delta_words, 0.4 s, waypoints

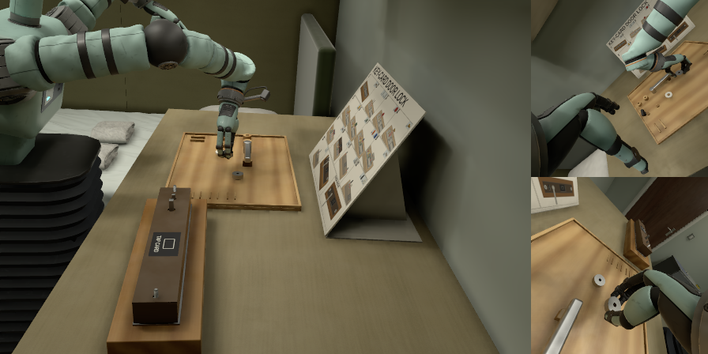R -70 450 1127, -1 100 0, -26 0 -97, 18, tips 13 22 104, 21 54 106, 5 53 106. L -246 243 1332, 0 100 0, -99 0 -12, 81, tips 13 10 103, 18 -89 104, 3 -90 105. Base. Camera 1327, 2 41 91, 100 -5 0

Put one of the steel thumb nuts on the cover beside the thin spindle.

R left 39 up 46 near 132 cw 20 close 15t502515496i499492498m500493497 L near 1 tipaway 0 B500500500
